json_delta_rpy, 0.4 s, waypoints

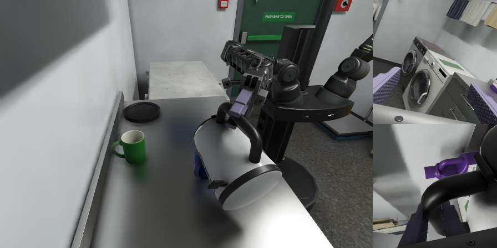R 625 -679 282, 79 -60 -10, -15 -3 -99, 23. L 522 213 183, 86 -50 -7, -46 -84 28, 110. Camera 998 -845 513, -83 13 -53, 15 99 1

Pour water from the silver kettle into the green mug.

{"right": {"position": {"x": -1.7, "y": 0.3, "z": 4.3}, "rotation": {"roll": -0.2, "pitch": -1.2, "yaw": 0.5}, "grip": 0.00}, "left": {"position": {"x": -0.2, "y": 0.2, "z": 0.3}, "rotation": {"roll": -0.1, "pitch": -0.1, "yaw": 0.0}}}
